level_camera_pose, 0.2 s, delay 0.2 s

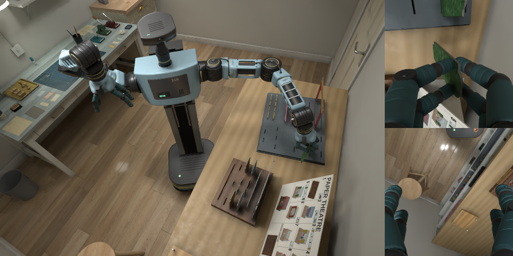R -382 592 601, 0 100 0, 100 0 8, 112, tips 19 -66 131, 19 66 131, -19 66 131, -19 -66 131. L 420 965 566, 29 95 -11, 89 -31 -34, 0, tips 19 14 131, 19 0 126, -19 1 125, -19 15 132. Base. Camera 1162, -10 79 60, 99 13 0
R405648400500600500600500508112t500500500i500500500m500500500r500500500 L605741392529595489589469466000t500500500i500500500m500500500r500500500 B500500500

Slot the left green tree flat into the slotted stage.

L579732401529595487586468462000t500495498i500505498m500506497r500494498
